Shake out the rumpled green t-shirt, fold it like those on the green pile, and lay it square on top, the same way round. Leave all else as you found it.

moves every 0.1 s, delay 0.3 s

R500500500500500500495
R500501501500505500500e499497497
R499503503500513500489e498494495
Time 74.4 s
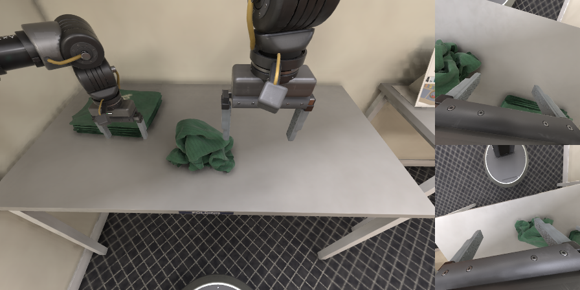C548 R515568311500600500400500502110e577490300 L422615357500600500400500502110e381536314 E501549

R498507506500518500500
R497511510500520500495
R495516514500521500500
R494518518500521500494
R493523521500521500500
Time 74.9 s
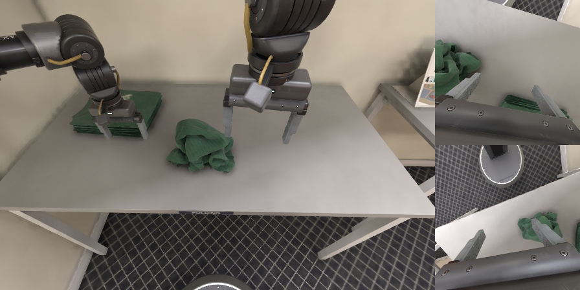C548 R514571313500600500403500523094e575490300 L422615357500600500400500502110e381536314 E501549

R493526523501520500495
R492529524501520500500
R492530526501520500494
R492532527500520500500
R491533527500520500495
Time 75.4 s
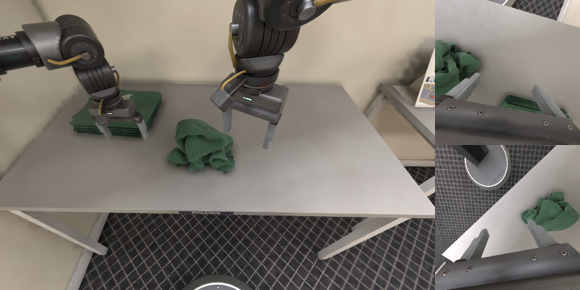C548 R511581322500600500415500553083e571497307 L422615357500600500400500502110e381536314 E501549

R490535527501521501500
R491537527501521501494
R492537526501520500500e484527513
R492538526500520500495
R492537525501520500500
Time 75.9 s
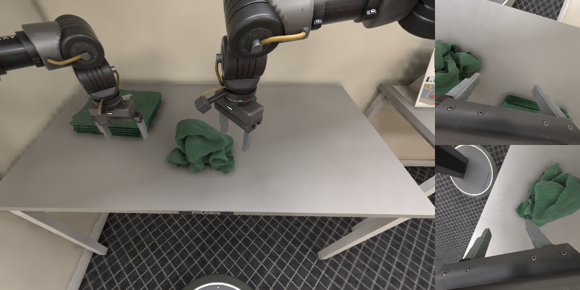C548 R506599337500600500442500582066e562513317 L422615357500600500400500502110e381536314 E501549

R492537522501521500494
R494535518501520500500
R496534515500521501495
R497531512501521501500
R498529509501521500500
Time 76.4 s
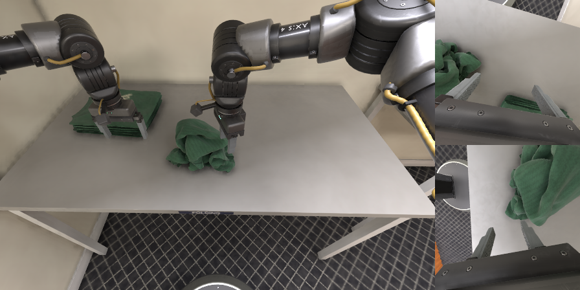C548 R503618348501600500474500597055e554527323 L422615357500600500400500502110e381536314 E501549

R499528506501515500500
R500529503
R501529501500502500500
R501529500
R500528500
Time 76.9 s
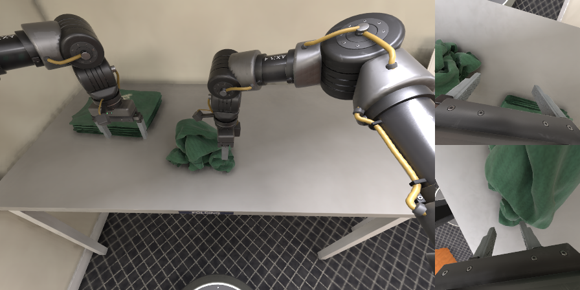C548 R502633353500600500502500600050e552540326 L422615357500600500400500502110e381536314 E501549

R499526500
R499520501
R500514501
R500508500
R500503500
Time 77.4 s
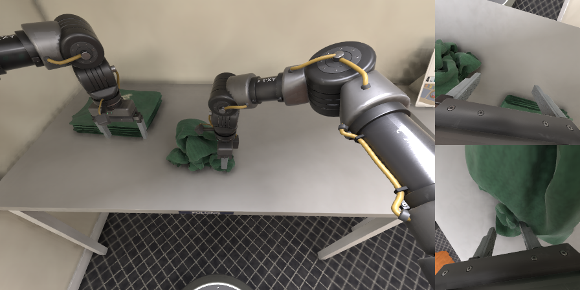C548 R502646353500600500502500600050e550549326 L422615357500600500400500502110e381536314 E501549

hold
R500500500500500500460
R500500500500500500490
R500500500500500500490
R500500499500500500490
R500500499500500500460
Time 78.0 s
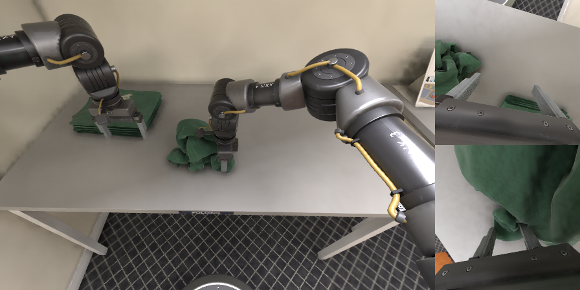C548 R502648353500600500502500600050e549551326 L422615357500600500400500502110e381536314 E501549

hold
hold
hold
hold
hold
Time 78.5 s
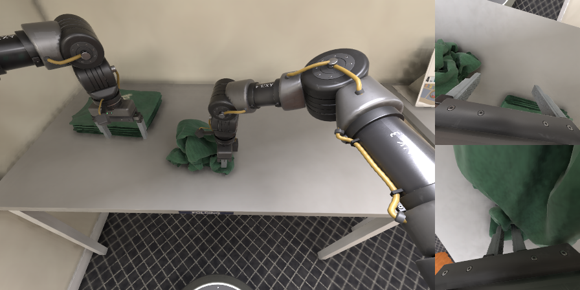C548 R502648353500600500502500600004e549551326 L422615357500600500400500502110e381536314 E501549

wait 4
R500494500
R500487500
R500476501
R499468502
R500459502
R500456501
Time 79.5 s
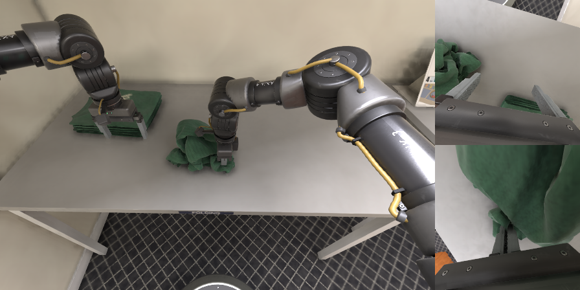C548 R502645353500600500502500600003e550547326 L422615357500600500400500502110e381536314 E501549

R501454500
R500455500500500501500
R499457501502502505500
R497458502503504509500
R495456503504505512500
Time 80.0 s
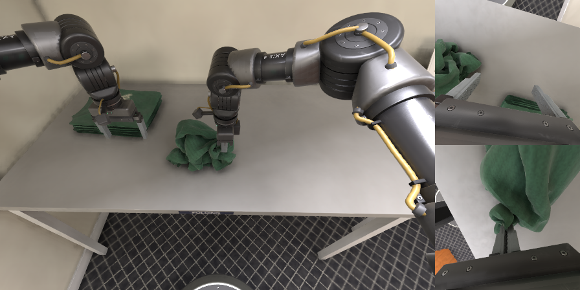C548 R502624354500600500502500600003e552533324 L422615357500600500400500502110e381536314 E501549

R494453505504505513500
R494450505504505513500
R494447505504505513500
R495444506504505513500
R495444506504505513500
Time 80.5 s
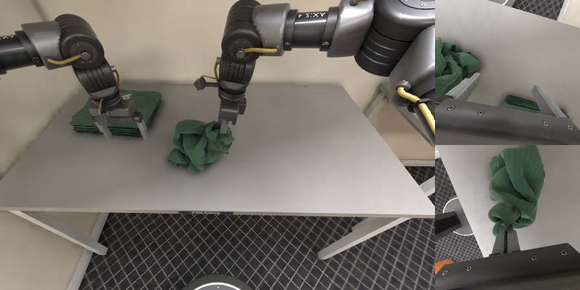C548 R499602355484598507510495599003e565522321 L422615357500600500400500502110e381536314 E501549

R495442506504505513500e520477487
R494441505504505512500
R496440506505505512500
R497442507505505513500
R498441508504505513500
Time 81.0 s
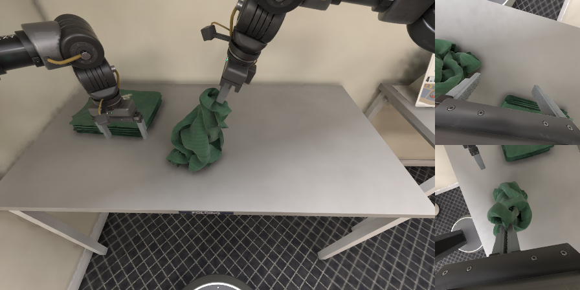C548 R497574358464592516520491598003e576511315 L422615357500600500400500502110e381536314 E501549

R498440509504505513500
R496441508504505513500
R496444507505506513500
R496446508505506513500
R497447508505505513500
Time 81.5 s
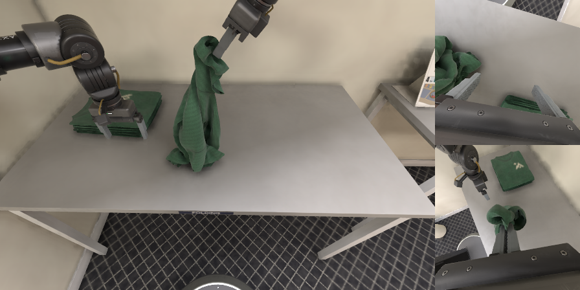C548 R495545362447581526530489595003e582504309 L422615357500600500400500502110e381536314 E501549

R497449508504505513500
R497451508504505513500
R497454508505506513500
R497458508505505513500
R498462507505505513500
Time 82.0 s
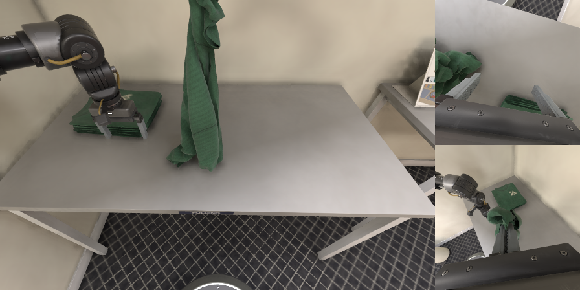C548 R493518366434565537541490591003e584499305 L422615357500600500400500502110e381536314 E501549

R498465506504505513500
R499470505504506513500
R498476503505505513500
R498483502505505513500
R499488502504505512500
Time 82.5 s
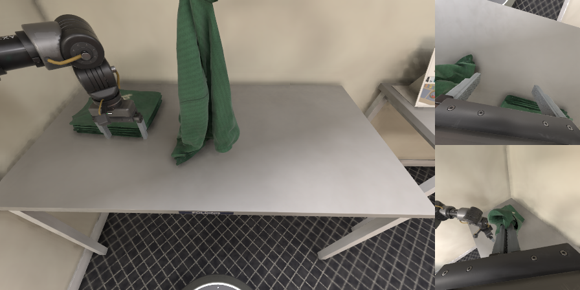C548 R492499369425547547551494586003e587499304 L422615357500600500400500502110e381536314 E501549

R500493501503503508500
hold
hold
hold
R500500499500501501500
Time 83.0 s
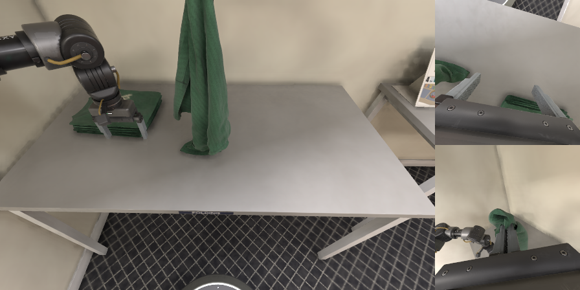C548 R492492370422530556558498582003e591504306 L422615357500600500400500502110e381536314 E501549

hold
hold
R500499500 L500499500
R500496500e500494499 L500496499e500496500
R500490499e500489498 L500490499e500490500
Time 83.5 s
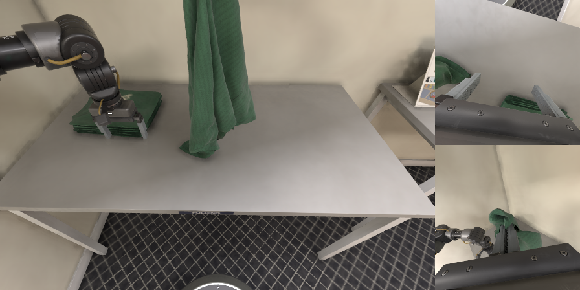C548 R492492370423529556558498581003e592504306 L422615357500600500400500502110e381536314 E501549

R500483499e500483499 L500484500e500484500
R500479499e499480500 L500479500e500480500
R500474499e498476499 L500474500e500477500
R500474499e498476499 L500474499e500477500
R500475499e499476499 L500475500e500477500
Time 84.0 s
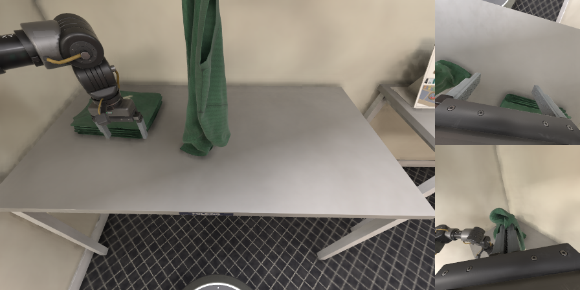C548 R492492370423529556558498581003e592502305 L422615357500600500400500502110e381535314 E501549

R500477500e500478500 L500478499e500478500
R501478500e500478500 L501478500e500478500
R501479500e500479501 L501479500e500479500
R501478500e500478500 L500478500e500478500
R500478500e500479500 L500479499e500479500
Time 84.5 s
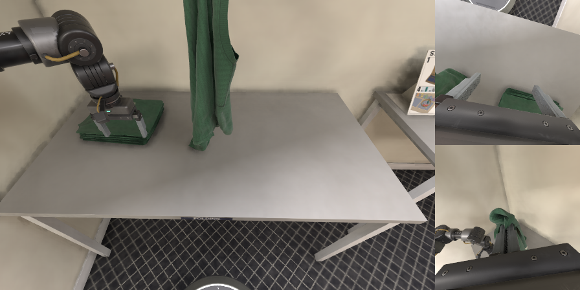C548 R492490370423529556558498581003e591503305 L422613357500600500400500502110e381535314 E501549

R500478499e500479500 L500479500e500479500
R500478499e500479500 L500479500e500479500
R500478500e500479500 L500478500e500479500
R500479500e500479501 L500479499e500479500
R500479499e500479501 L500479499e500479500
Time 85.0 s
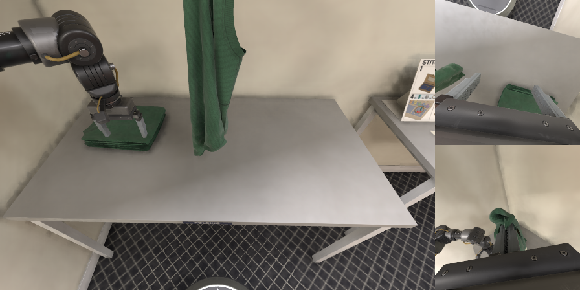C548 R492490370423529556558498581003e591501305 L422613357500600500400500502110e381534314 E501549

R500478499e501478500 L500479500e500478500
R500477499e500477500 L500477500e500478500
R499499500500500500500 L499499500e500499500
R498500500
hold
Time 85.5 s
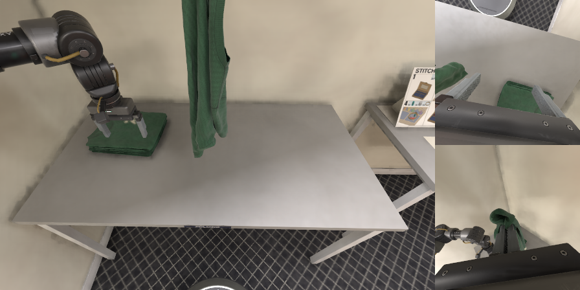C548 R492491370423529556558498581003e591503305 L422614357500600500400500502110e381536314 E501549

hold
hold
hold
E500496
E499480
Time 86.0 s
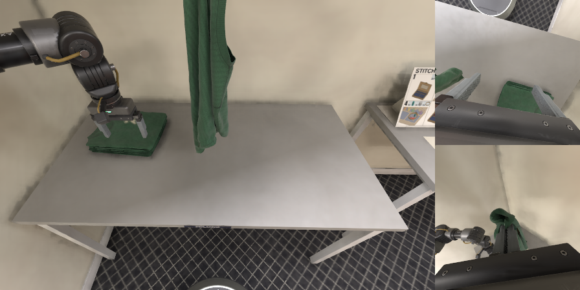C548 R491491370423530556558498581003e591503305 L422614357500600500400500502110e381536314 E501549

E497459
E496447
E496454
hold
hold
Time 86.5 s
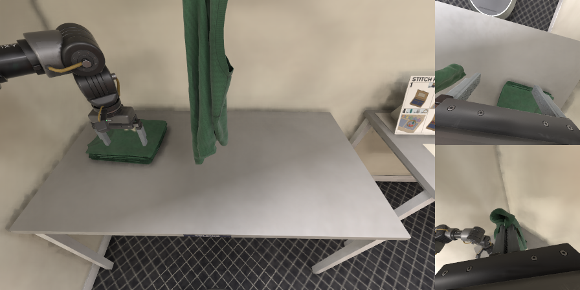C543 R491493370422530556558498582003e591505305 L421616355500600500400500502110e380537312 E501543

hold
hold
hold
hold
hold
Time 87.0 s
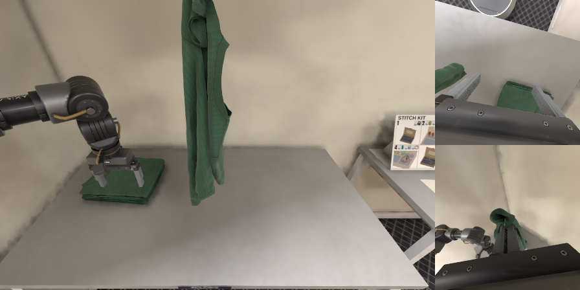C536 R489496369422530555557498582003e590508305 L420619354500600500400500501110e379540310 E500536

hold
hold
hold
hold
hold
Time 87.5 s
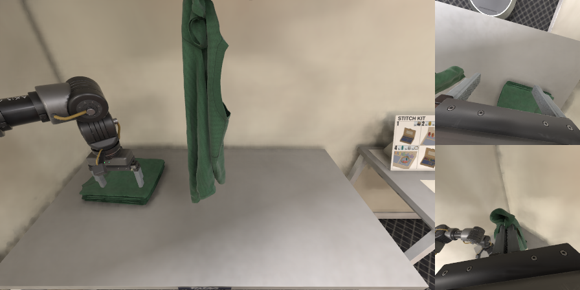C535 R489496369422530555557498582003e590508305 L420619354500600500400500501110e379540310 E500536

hold
hold
hold
hold
hold
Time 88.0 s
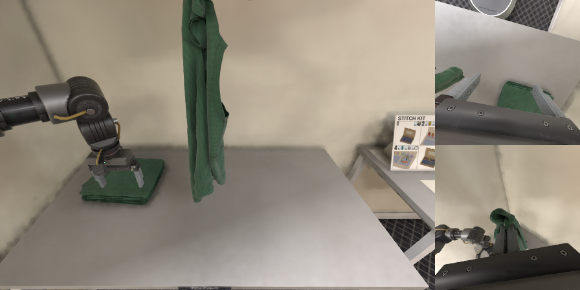C535 R489496369422530555557498582003e590508305 L420619354500600500400500501110e379540310 E500536

hold
hold
hold
hold
hold
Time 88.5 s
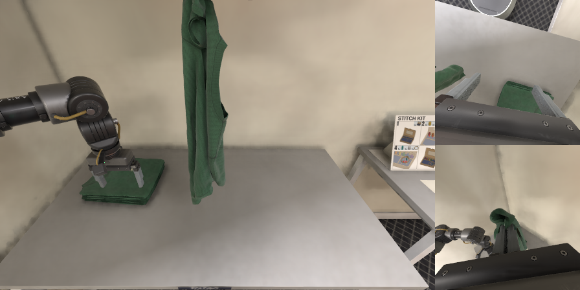C535 R489496369422530555557498582003e590508305 L420619354500600500400500501110e379540310 E500536

hold
hold
hold
hold
hold
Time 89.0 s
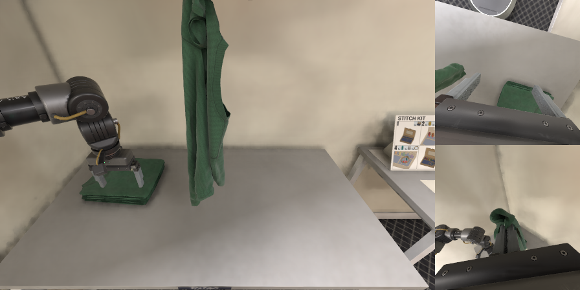C535 R489496369422530555557498582003e590508305 L420619354500600500400500501110e379540310 E500536

hold
hold
hold
hold
hold
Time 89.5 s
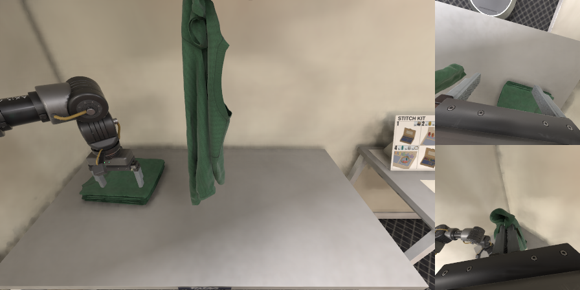C535 R489496369422530555557498582003e590508305 L420619354500600500400500501110e379540310 E500536

hold
hold
hold
hold
hold
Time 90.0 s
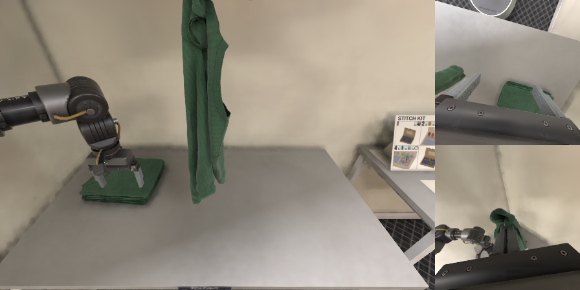C535 R489496369422530555557498582003e590508305 L420619354500600500400500501110e379540310 E500536

hold
hold
hold
hold
hold
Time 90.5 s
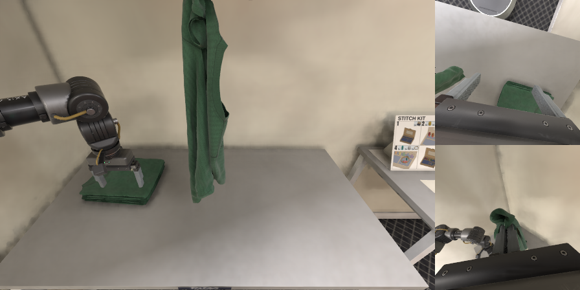C535 R489496369422530555557498582003e590508305 L420619354500600500400500501110e379540310 E500536

hold
hold
hold
hold
hold
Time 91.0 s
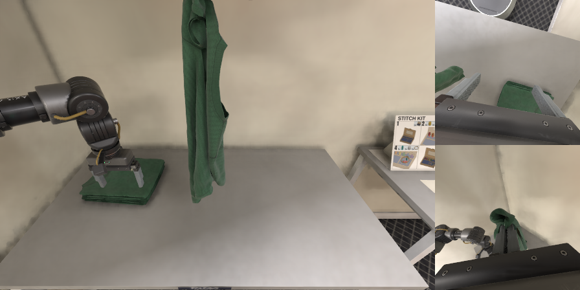C535 R489496369422530555557498582003e590508305 L420619354500600500400500501110e379540310 E500536

hold
E500486
E500460
E500430
E500413
E500417
E500443
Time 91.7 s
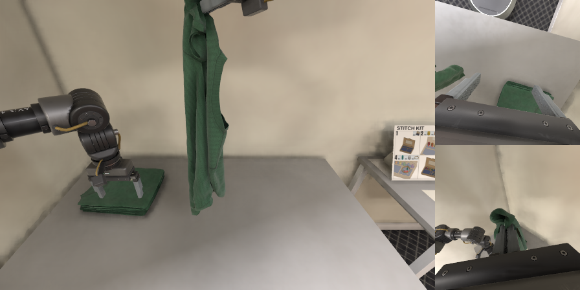C529 R489499368422530555557498582003e590511305 L420621353500600500400500501110e379543310 E500529

hold
hold
hold
hold
hold
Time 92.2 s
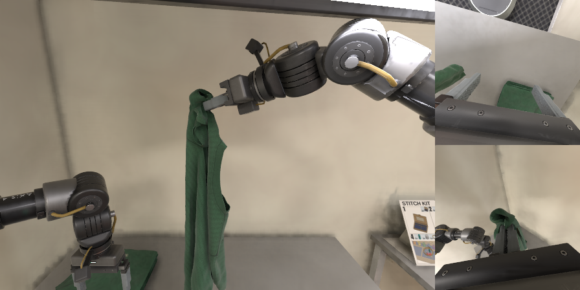C512 R489506369422530555557498582003e590518305 L420628354500600500400500501110e380550310 E500512

hold
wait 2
E500488
E500463
E500433
E500414
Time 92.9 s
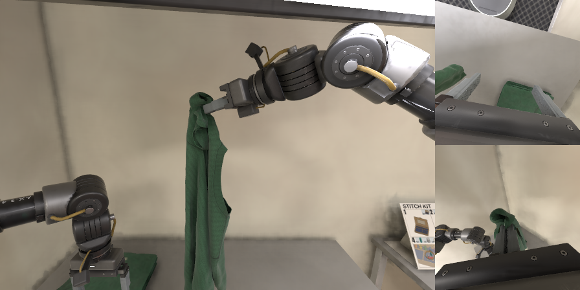C511 R489506369422530555557498582003e590518305 L420628354500600500400500501110e380550310 E500512

E500416
E500441
hold
hold
hold
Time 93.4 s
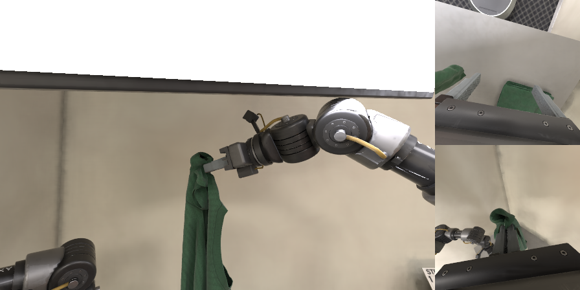C494 R489513371422530555557498582003e590525307 L420635356500600500400500501110e380557313 E500495

hold
hold
hold
hold
hold
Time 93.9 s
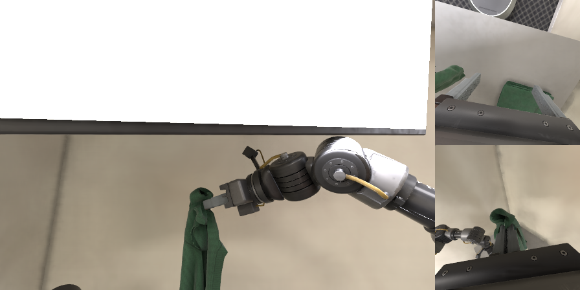C488 R489515372422530555557498582003e590527309 L420637358500600500400500501110e380559314 E500488

E500511
E500536
E500571
E500605
E500627
E500636
E500627
E500602
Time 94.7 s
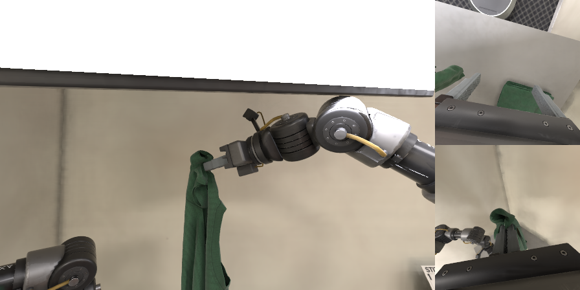C500 R489510370422530555557498582003e590522306 L420633355500600500400500501110e380555312 E500501

E500565
hold
hold
hold
hold
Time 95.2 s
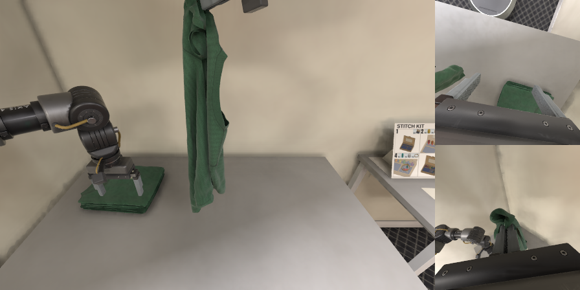C536 R489496369422530555557498582003e590508305 L420618354500600500400500501110e379540310 E500537

hold
hold
R501504500 L509500499506502499496e494497495
R501511501 L518500498512504497492e490493491
R501520502 L523499497515506496500e488491489
R500523502 L524498497515506495493e490491490
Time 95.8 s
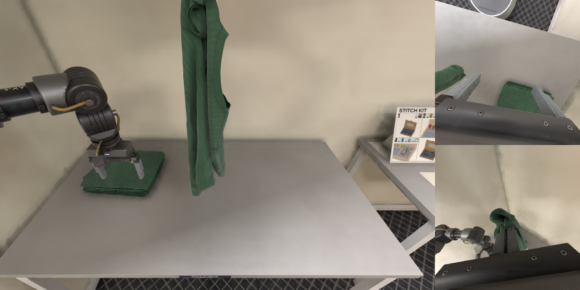C538 R489496369422530555557498582003e590507305 L421618354501600502400500501110e379539310 E500538

R500523505 L524498497515505495500
R500520506 L524498497516505495496
R501514507500504500500 L524498497516505496500
R502509507500509500500 L524498497515505496496
R503506507500512500500 L525498496515506496500
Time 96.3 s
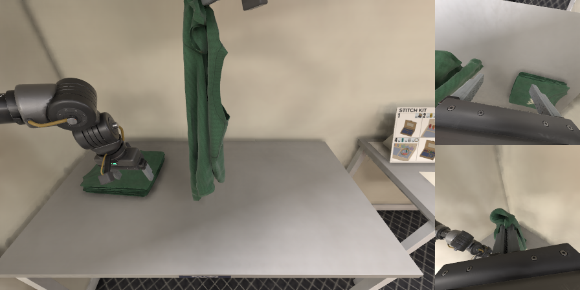C538 R489505371422530555557498582003e592512308 L431617353508596525401506510094e375536307 E500538

R504505507500512501500 L525497496516506495495
R504505508500511501500 L524498497516506495500
R504505509500511500500 L524498498515505495496
R504505509500512500500 L525498498515505496500e506510507
R504504509501512500500 L526498497515506496496e506511507
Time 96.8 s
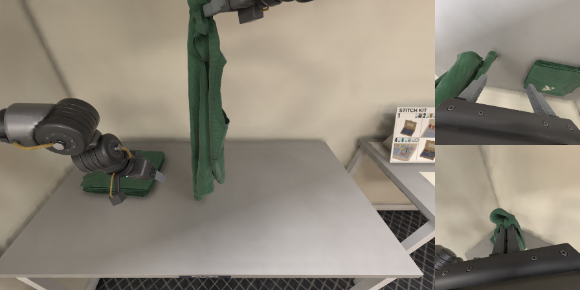C538 R491509375431529566569499573003e592513309 L443616351518585549403509522085e373540306 E500538

R505503508501512500500 L524497496516506496500
R505503507500512500500 L524496495516506496496
R504503507500512501500 L524496496516506495500
R504502507500512500500 L524496496515506495496
R504502507500511500500 L524497496515505495500
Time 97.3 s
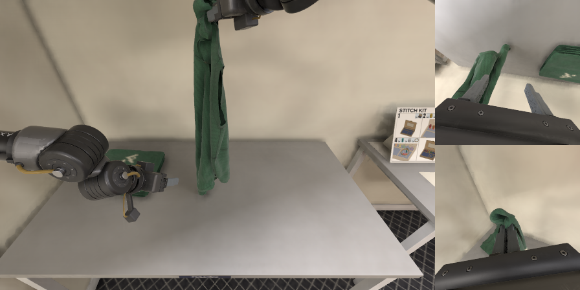C538 R493512379447529579583499556003e587510309 L457615350531566568406508534073e376548310 E500538

R503501506500511500500 L524496495515505495496
R503501504500510500500 L522497495513505496500e482586474
R502499502500508500500 L516496496511504497500e487588465
R501499501500507500500 L515495496510504497500e496591459
R503500502501507500500 L515494496511504497495e508597452
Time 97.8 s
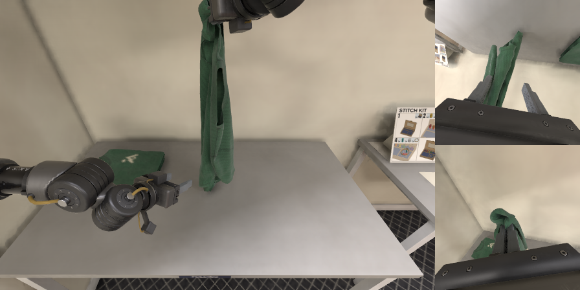C538 R495513383462529588592500540003e579506308 L469614347542546579410505544065e371576305 E500538

R504501502501508500500 L515494497512504497500
R503500501500508501500 L513494498512503497500
R502499500500507501500 L508496500509501497500
L503497501506500498500
L500498501
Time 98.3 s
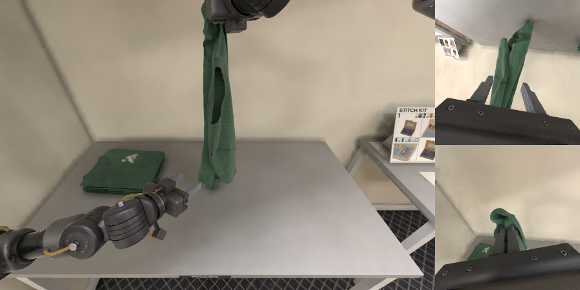C538 R496513384473529592596500528003e573503307 L476612345549531582414501551060e377617285 E500538

hold
hold
hold
hold
L500499500
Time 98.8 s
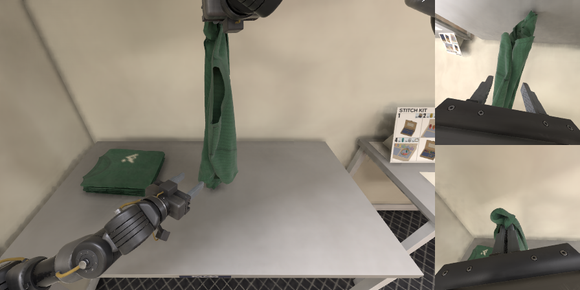C538 R496513384476529593597500525003e572503307 L477612345549526583414500551060e381625280 E500538

L501499500
L501499500
hold
hold
hold
hold
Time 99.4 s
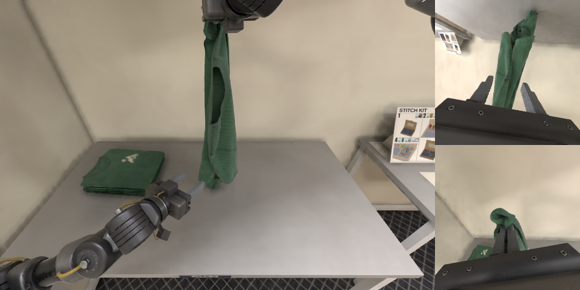C538 R496513384476529593597500525003e572503307 L477611346549526583414500551060e381625280 E500538

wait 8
L505495507500495500496
L510491516500490500492e571548485
L517489524500488500500e607557481
L521488529500488500496
L521488533500488500500
L519491535499487500500
